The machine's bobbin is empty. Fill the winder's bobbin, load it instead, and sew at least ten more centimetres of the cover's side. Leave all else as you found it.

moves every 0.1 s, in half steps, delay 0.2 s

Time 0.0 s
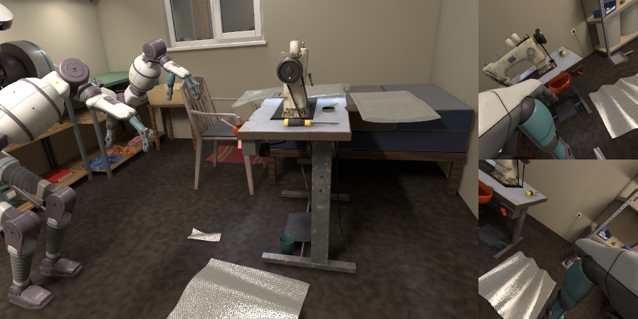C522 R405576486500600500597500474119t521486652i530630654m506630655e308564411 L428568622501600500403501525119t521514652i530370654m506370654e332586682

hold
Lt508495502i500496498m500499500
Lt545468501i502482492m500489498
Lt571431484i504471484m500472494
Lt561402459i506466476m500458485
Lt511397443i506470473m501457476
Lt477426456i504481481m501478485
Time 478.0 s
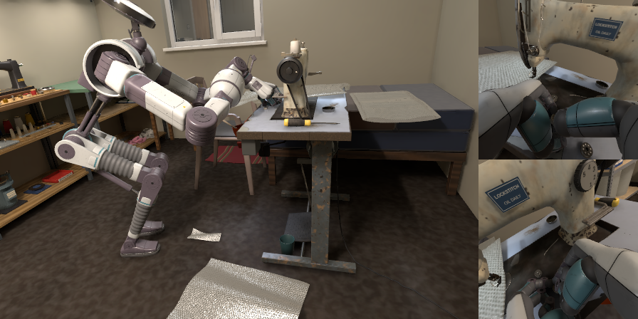C522 R537585639546568557550533420000t529555600i526559654m508555593e458581532 L537591642524574438406501465007t525462633i527424635m509444578e434598751

Ri499500500 Lt501491497
hold
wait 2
R500502498 Li501509496
Lt500492497
hold
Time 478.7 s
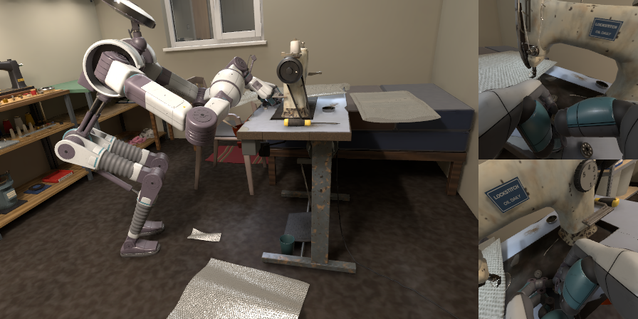C522 R537585639546568557550533420000t529555600i526560654m508555593e458581532 L537591642524574438406501465007t525462633i527424635m509444578e434598751

hold
R502500500i500499500
hold
hold
hold
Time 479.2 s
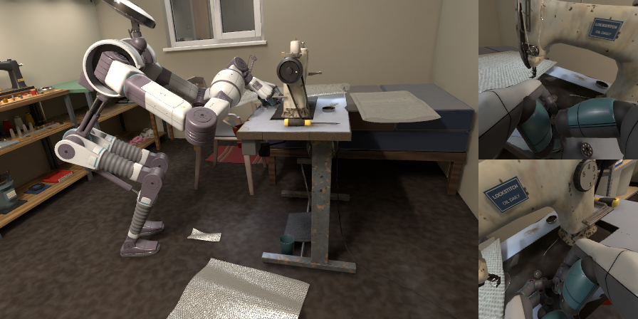C522 R538585639546568557550533420000t530555600i526560654m508555593e458581532 L537591642524574438406501465007t525462633i527424635m509444578e434598751

R500500498
R502500499i500499500
hold
Ri500499500
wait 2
R500500498
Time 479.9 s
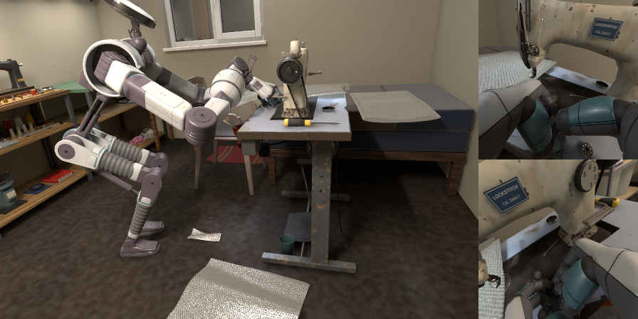C522 R538585639546568557550533420000t530555600i526559653m508555593e458581532 L537591642524574438406501465007t525462633i527424635m509444578e434598751

hold
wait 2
R500498500
R500496502
R497496505
R494500509
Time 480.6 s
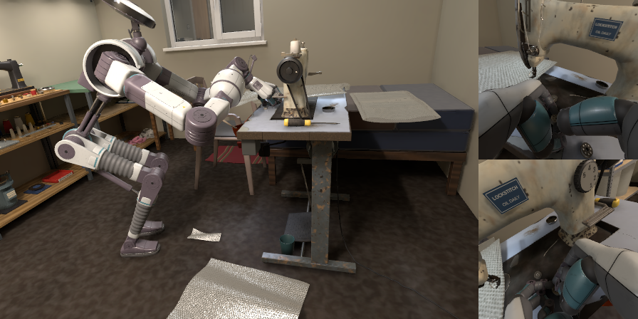C522 R538585638546568557550533420000t530555600i526559653m508555593e458581532 L537591642524574438406501465007t525462633i527424635m509444578e434598751

R495506505
R498510501
hold
hold
hold
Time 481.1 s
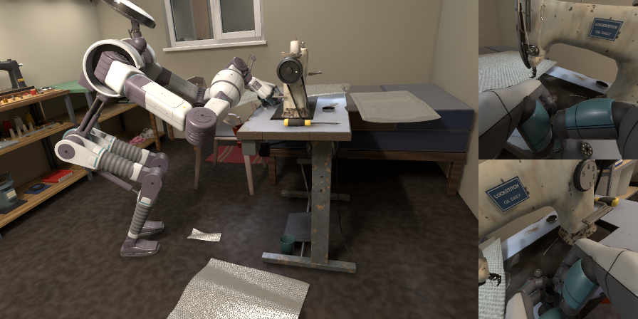C522 R537585639546568557550533420000t530555600i526559653m508555593e458581533 L537591642524574438406501465007t525462633i527424635m509444578e434598751

Re501494496
R502504499
hold
hold
Ri500502501
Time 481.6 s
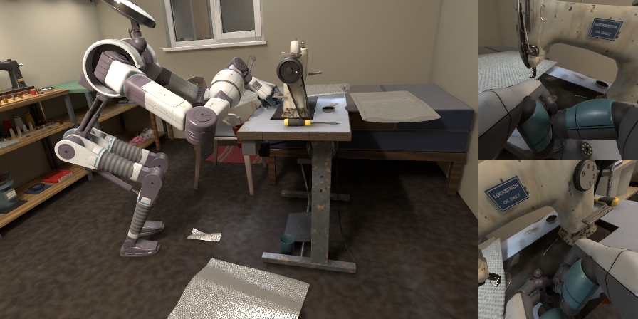C522 R537585639546568557550533420000t530555600i526558653m508555593e458581532 L537591642524574438406501465007t525462633i527424635m509444578e434598751

hold
hold
Ri499503501
hold
R502502499
hold
hold
Ri499503501
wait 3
R502504499
hold
hold
R502502500
hold
